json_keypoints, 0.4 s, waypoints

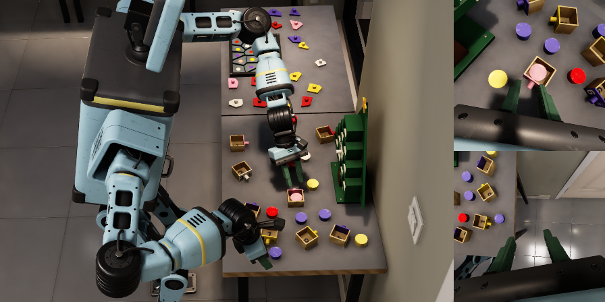R 349 -401 200, 34 8 -94, 25 -97 0, 50. L 466 -26 53, 22 -49 -85, -91 -41 0, 30. Base. Camera 283 -1342 1639, -1 67 -74, 100 -1 -3
{"right": {"points": [309.0, -410.7, 312.5, 340.5, -366.7, 199.8, 358.2, -434.6, 200.1]}, "left": {"points": [439.8, 32.2, 154.8, 443.1, -36.3, 53.2, 488.6, -16.1, 53.3]}, "base": [0.0, 0.0, 0.000]}

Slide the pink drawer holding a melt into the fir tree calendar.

{"right": {"points": [309.0, -410.8, 312.5, 340.6, -367.2, 199.8, 358.1, -434.2, 200.1]}, "left": {"points": [466.4, 60.0, 147.9, 441.7, -8.7, 49.5, 491.5, -8.4, 49.4]}}
